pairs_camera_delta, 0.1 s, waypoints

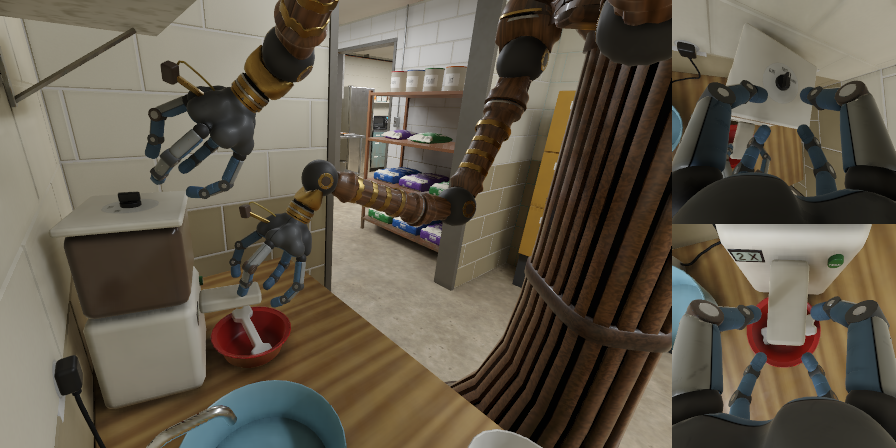R -179 141 723, -51 86 6, 25 8 96, 92, tips 0 -56 179, 61 2 179, 0 56 178, -56 0 179. L -288 -97 569, -76 60 25, -65 -72 -24, 70, tips 0 45 179, 45 0 179, 0 -45 179, -45 0 179. Camera 557, 3 -94 -35

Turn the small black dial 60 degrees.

R: position x=+32 y=-10 z=+9 rotation rx=+0.2 ry=-0.1 rz=-0.3 grip=+27 thumb thumb_x=+0 thumb_y=-14 thumb_z=+0 index index_x=+12 index_y=-1 index_z=+1 middle middle_x=+0 middle_y=+13 middle_z=+0 ring ring_x=-14 ring_y=+0 ring_z=+0 | L: position x=+5 y=-3 z=+3 rotation rx=+0.0 ry=+0.1 rz=-0.2 grip=+1 thumb thumb_x=+0 thumb_y=+0 thumb_z=+0 index index_x=+0 index_y=+0 index_z=+0 middle middle_x=+0 middle_y=-1 middle_z=+0 ring ring_x=+0 ring_y=+0 ring_z=+0
